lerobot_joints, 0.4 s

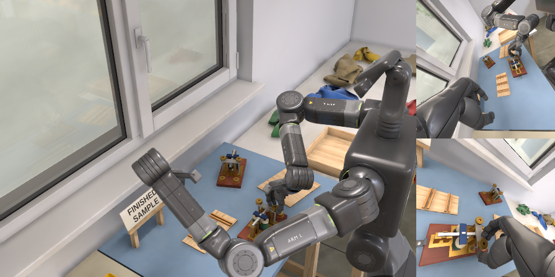R joints 87 -2 -109 117 66 -110 160, 298 14 99, 1 1 -100, 77 -63 0, 31, tips 14 24 124, 23 70 125, 6 70 125, -10 40 66, -22 39 59. L joints 68 53 -22 78 97 -114 -49, 449 380 344, 0 -1 -100, -26 97 -1, 17, tips 15 -24 124, 15 -69 126, 7 -43 74, -10 -40 66, -21 -40 59. Torso joints 369. Base. Camera -118 1156 1167, 43 -72 -54, -87 -49 -4
{"right_j1.pos": 87.4, "right_j2.pos": -1.6, "right_j3.pos": -108.7, "right_j4.pos": 117.1, "right_j5.pos": 65.5, "right_j6.pos": -109.6, "right_j7.pos": 159.7, "right_grip.pos": 32, "right_thumb_x.pos": 14.5, "right_thumb_y.pos": 23.9, "right_thumb_z.pos": 124.4, "right_index_x.pos": 23.2, "right_index_y.pos": 69.7, "right_index_z.pos": 125.4, "right_middle_x.pos": 6.0, "right_middle_y.pos": 69.7, "right_middle_z.pos": 125.2, "right_ring_x.pos": -9.9, "right_ring_y.pos": 40.3, "right_ring_z.pos": 66.2, "right_little_x.pos": -21.5, "right_little_y.pos": 39.2, "right_little_z.pos": 59.4, "left_j1.pos": 68.1, "left_j2.pos": 53.0, "left_j3.pos": -21.8, "left_j4.pos": 77.6, "left_j5.pos": 97.3, "left_j6.pos": -113.7, "left_j7.pos": -49.3, "left_grip.pos": 17, "left_thumb_x.pos": 15.3, "left_thumb_y.pos": -24.3, "left_thumb_z.pos": 124.4, "left_index_x.pos": 15.2, "left_index_y.pos": -68.7, "left_index_z.pos": 125.7, "left_middle_x.pos": 6.5, "left_middle_y.pos": -43.1, "left_middle_z.pos": 74.1, "left_ring_x.pos": -9.7, "left_ring_y.pos": -40.1, "left_ring_z.pos": 65.8, "left_little_x.pos": -21.0, "left_little_y.pos": -39.5, "left_little_z.pos": 59.0, "t1.pos": 368.6, "forward.pos": 0.0, "left.pos": 0.0, "turn_left.pos": 0.0}

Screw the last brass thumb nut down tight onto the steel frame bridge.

{"right_j1.pos": 93.9, "right_j2.pos": 3.6, "right_j3.pos": -115.2, "right_j4.pos": 127.5, "right_j5.pos": 52.0, "right_j6.pos": -95.5, "right_j7.pos": 139.1, "right_grip.pos": 34, "right_thumb_x.pos": 14.5, "right_thumb_y.pos": 23.5, "right_thumb_z.pos": 124.3, "right_index_x.pos": 25.1, "right_index_y.pos": 72.2, "right_index_z.pos": 126.5, "right_middle_x.pos": 6.0, "right_middle_y.pos": 69.4, "right_middle_z.pos": 124.8, "right_ring_x.pos": -9.9, "right_ring_y.pos": 40.4, "right_ring_z.pos": 65.6, "right_little_x.pos": -21.3, "right_little_y.pos": 39.2, "right_little_z.pos": 59.5, "left_j1.pos": 68.7, "left_j2.pos": 52.9, "left_j3.pos": -21.8, "left_j4.pos": 77.3, "left_j5.pos": 97.2, "left_j6.pos": -114.0, "left_j7.pos": -49.2, "left_grip.pos": 18, "left_thumb_x.pos": 15.4, "left_thumb_y.pos": -24.1, "left_thumb_z.pos": 124.4, "left_index_x.pos": 15.2, "left_index_y.pos": -68.4, "left_index_z.pos": 125.6, "left_middle_x.pos": 6.5, "left_middle_y.pos": -43.3, "left_middle_z.pos": 73.5, "left_ring_x.pos": -9.8, "left_ring_y.pos": -40.3, "left_ring_z.pos": 65.4, "left_little_x.pos": -20.7, "left_little_y.pos": -39.5, "left_little_z.pos": 59.1, "t1.pos": 365.9, "forward.pos": -0.1, "left.pos": -0.1, "turn_left.pos": 0.0}
